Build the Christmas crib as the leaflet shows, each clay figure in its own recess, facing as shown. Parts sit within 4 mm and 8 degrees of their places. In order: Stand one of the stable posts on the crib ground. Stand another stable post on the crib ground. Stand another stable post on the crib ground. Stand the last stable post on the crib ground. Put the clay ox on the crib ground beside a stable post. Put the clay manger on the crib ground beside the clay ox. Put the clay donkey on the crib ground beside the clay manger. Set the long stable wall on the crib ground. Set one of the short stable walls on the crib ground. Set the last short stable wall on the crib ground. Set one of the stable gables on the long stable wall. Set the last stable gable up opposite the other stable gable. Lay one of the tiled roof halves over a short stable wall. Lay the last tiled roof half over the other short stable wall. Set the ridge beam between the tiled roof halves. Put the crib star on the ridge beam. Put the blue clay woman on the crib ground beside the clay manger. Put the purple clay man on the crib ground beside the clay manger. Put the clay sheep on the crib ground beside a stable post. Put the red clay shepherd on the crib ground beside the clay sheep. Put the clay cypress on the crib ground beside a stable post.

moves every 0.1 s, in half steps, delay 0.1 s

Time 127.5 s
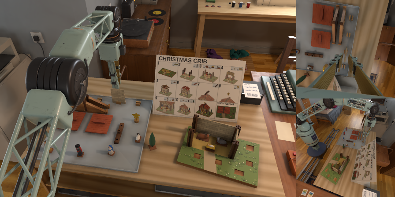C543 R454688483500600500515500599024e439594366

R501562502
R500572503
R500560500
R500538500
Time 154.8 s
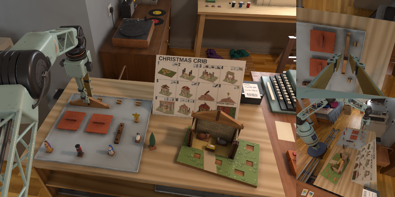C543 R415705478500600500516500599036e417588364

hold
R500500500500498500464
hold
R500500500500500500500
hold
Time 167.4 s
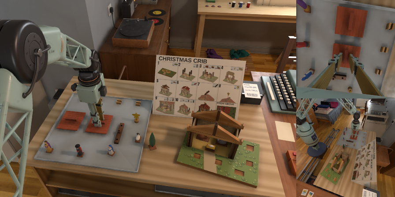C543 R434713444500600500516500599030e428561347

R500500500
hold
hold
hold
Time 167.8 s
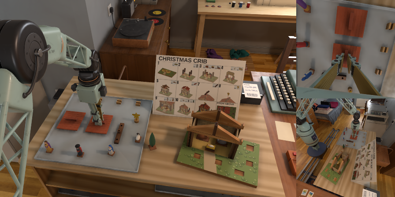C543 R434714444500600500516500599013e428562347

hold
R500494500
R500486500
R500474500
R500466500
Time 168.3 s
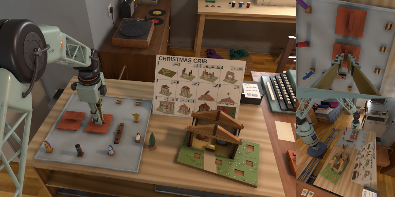C543 R434712444500600500516500599013e428561346

R500466500
R500474500
R500486500
hold
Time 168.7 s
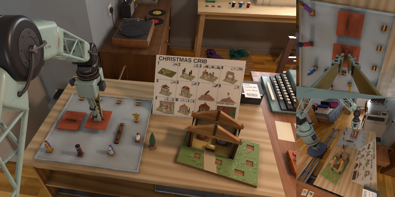C543 R434706444500600500516500599013e428558344

hold
hold
R503492498
R509484496
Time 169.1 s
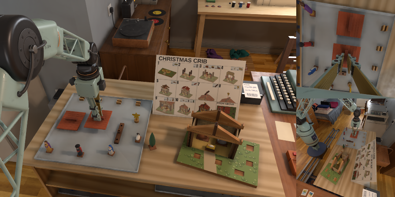C543 R434705444500600500516500599013e428558344

R523474491
R540468484501500502500
R563460475501502504500
R580454468503504508500
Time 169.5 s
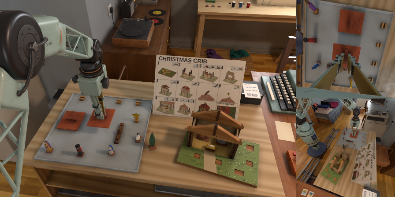C543 R440700441499600501516499599013e431555341

R594452463501504509500
R598448462503504510500
R599452464503506510500
R599452464503506510500
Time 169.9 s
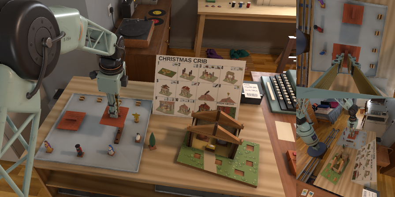C543 R461689433491600504519497598013e446545330

R599452467501504509500
R599452467501504509500
R601454470501506509500
R601454470501506512500
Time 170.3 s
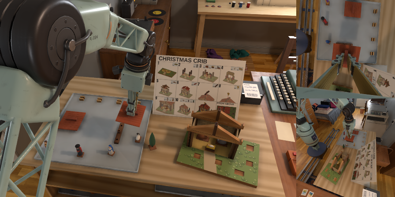C543 R479680427485599507522497597013e456542324

R601452473501504512500
R601452477503504510500
R601452477503504510500
R603454479503504510500
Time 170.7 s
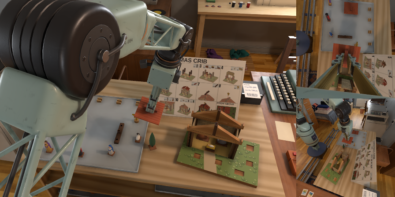C543 R503669421476597509526497596013e472542317

R603456483503506510500
R604458485503506510500
R606460484503504510500
R609464484503504510500
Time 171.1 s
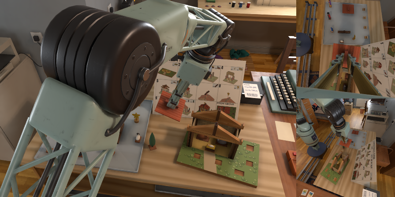C543 R524659418469594512530498595013e486547314

R610472486503506510500
R613480486503506510500
R612492482503504510500
R612504482504504512500
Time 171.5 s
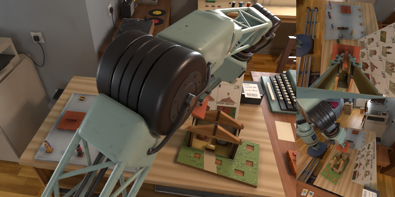C543 R545654415463592514533499595013e498555314

R609520477504504512500
R608534475503504510500
R599550474502504506500
R588562475
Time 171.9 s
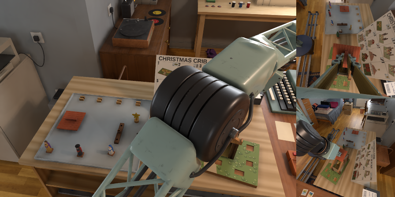C543 R569660409456588516535500594013e521575314

R565564478500502500500
R544558486
R524548493
R509536499
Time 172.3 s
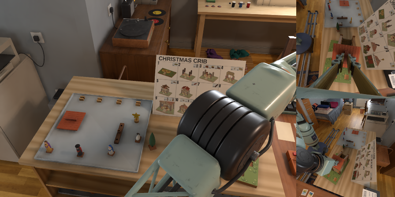C543 R580671406455588517536500593013e529585314

R501522502
hold
hold
R499498498500500500500
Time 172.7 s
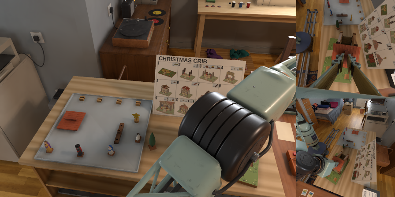C543 R580674406456588517536500593013e529585314

hold
R500504497501500502500
R500508497
R502512499
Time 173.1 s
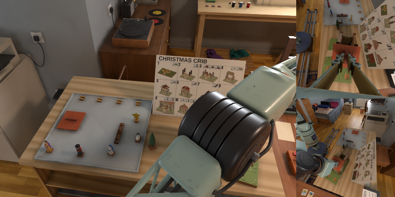C543 R580674405456588517536500593013e529585314

R500510500
R500510500
R500510500
R501512502
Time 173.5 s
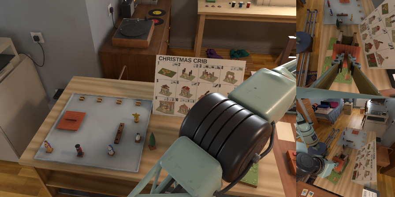C543 R580677405456588517536500593013e529585314

R500510500
R500506500
hold
hold
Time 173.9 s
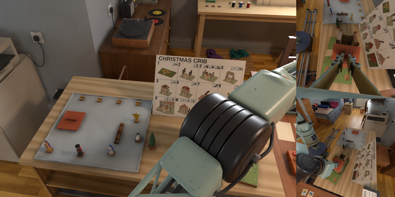C543 R580679405456588517536500593013e529586314

hold
R500500500500500500513
hold
hold
hold
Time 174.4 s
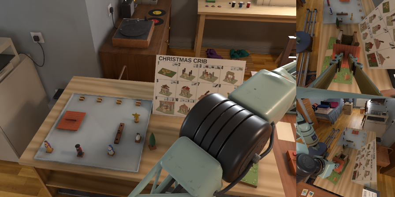C543 R580679405456588517536500593026e529586314

R503492498
R509480496
R511470495
R505468497
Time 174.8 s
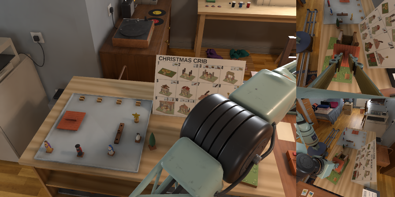C543 R582675405456588517536499593026e530586313

R487466499
R468456503500498500500
R441450507499498498506
R419450513498498497500
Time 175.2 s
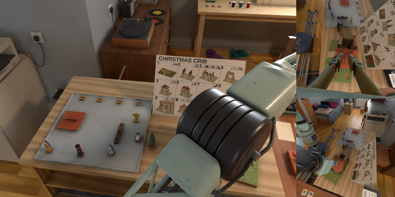C543 R577668405456588517535499594026e528582313

R401456516498498494500
R395468521499496491500
R390482521497496490500
R388492525496496491500
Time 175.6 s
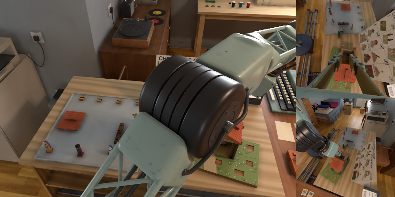C543 R554660409461591516534498594032e508560311

R388500525496496491500
R391508526496496491500
R391512526497496492500
R390516529499496491500
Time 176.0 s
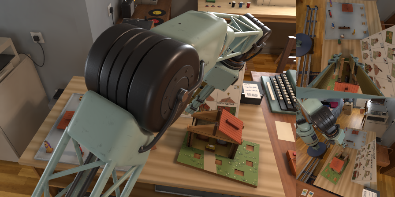C543 R531661414466593513531498595032e491549313

R392520527499496491500
R391520526496494491500
R392524527497496492500
R390526529497496492500
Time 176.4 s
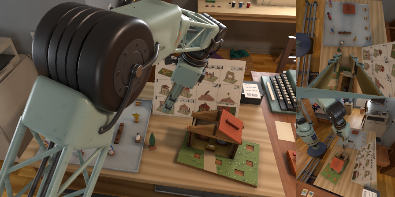C543 R509666420473596510528498596032e477544315

R392524527499496491500
R392526530499496491500
R392526527497496492500
R393526529497496492500
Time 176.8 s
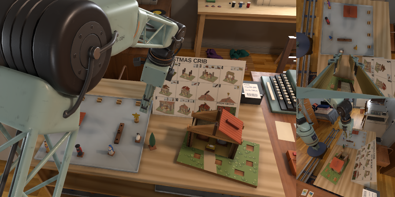C543 R486672425479597508525498597032e463541319

R392528530497496492500
R390526529499496491500
R393528529499496491500
R393526529497496492500
